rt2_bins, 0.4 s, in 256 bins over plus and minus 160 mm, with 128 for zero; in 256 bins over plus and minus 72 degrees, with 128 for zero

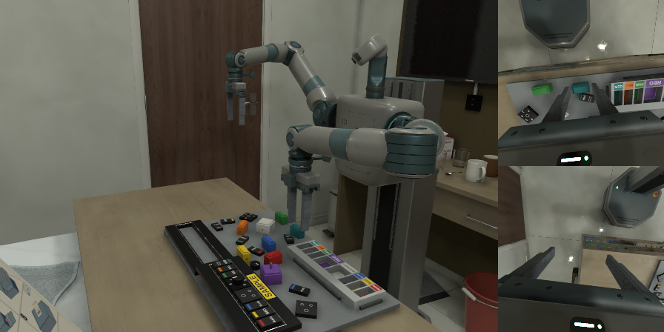R 383 -502 255, 0 0 -100, 0 100 0, 128. L 456 177 58, -1 0 -100, -8 100 0, 55. Base. Camera 1018 1086 545, -39 -88 -28, -92 40 1

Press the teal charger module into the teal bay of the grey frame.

0 128 128 128 128 128 128 0 128 128 125 128 128 128 146 128 128 128
